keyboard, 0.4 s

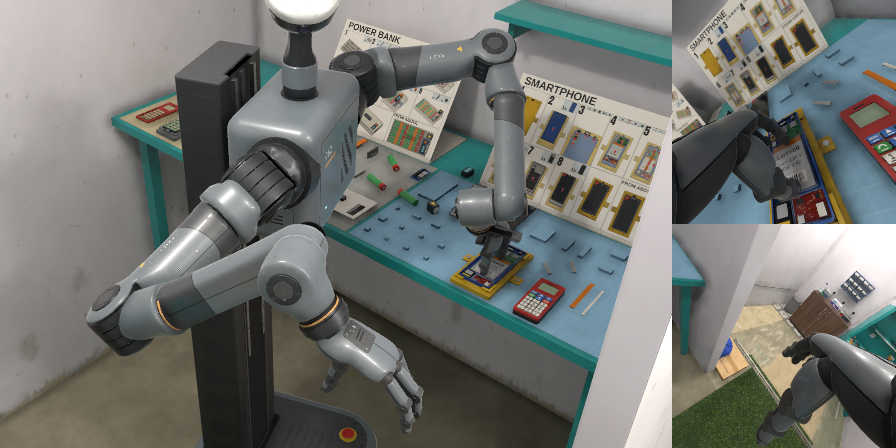R 60 773 710, 0 100 0, 95 0 -32, 96, tips 17 -13 122, 29 106 123, 6 107 125, -18 107 121. L 357 994 1309, 2 100 1, -51 2 -86, 35, tips 14 -11 123, 27 -80 125, 6 -45 64, -14 -43 57. Base. Camera 1026, 1 57 82, 100 -2 0

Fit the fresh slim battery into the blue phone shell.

L> z11 thumb 1 24 1 index 2 -25 2 middle 0 1 8 ring 0 1 7
